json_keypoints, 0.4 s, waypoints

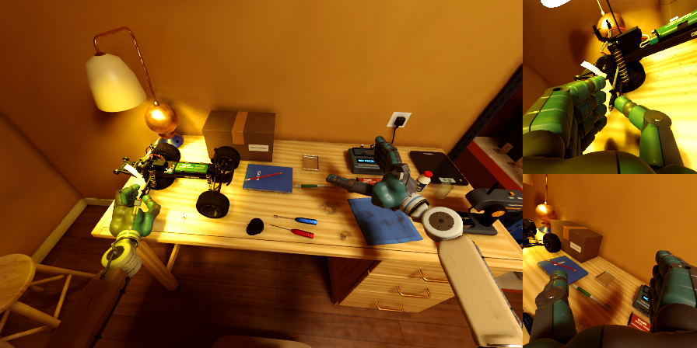R 627 -262 222, 87 48 -13, 49 -82 28, 156, tips 0 -96 181, 43 93 184, 14 93 184, -14 93 184, -43 93 184. L 542 494 72, 91 37 -20, 24 -85 -47, 15, tips 0 23 180, 43 -18 183, 14 -18 183, -14 -18 183, -43 -18 183. Camera 101 7 695, 70 6 -71, 8 -100 0
{"right": {"points": [522.8, -318.8, 238.3, 583.6, -188.9, 198.2, 670.7, -334.4, 246.7], "thumb": [0.0, -95.8, 180.6], "index": [42.7, 92.9, 183.7], "middle": [14.2, 92.9, 183.7], "ring": [-14.2, 92.9, 183.7], "little": [-42.7, 92.9, 183.7]}, "left": {"points": [432.9, 448.9, 96.5, 545.8, 478.8, 63.7, 537.3, 508.3, 80.1], "thumb": [0.0, 23.0, 180.2], "index": [42.7, -17.6, 183.4], "middle": [14.2, -17.6, 183.4], "ring": [-14.2, -17.6, 183.4], "little": [-42.7, -17.6, 183.4]}}

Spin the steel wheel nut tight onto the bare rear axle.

{"right": {"points": [522.8, -318.7, 238.2, 583.6, -188.8, 198.2, 670.7, -334.3, 246.8]}, "left": {"points": [432.9, 448.9, 96.7, 543.9, 485.2, 67.1, 539.0, 502.2, 76.5], "thumb": [0.0, 11.0, 179.2], "index": [42.7, -1.6, 176.5], "middle": [14.2, -1.6, 176.5], "ring": [-14.2, -1.6, 176.5], "little": [-42.7, -1.6, 176.5]}}
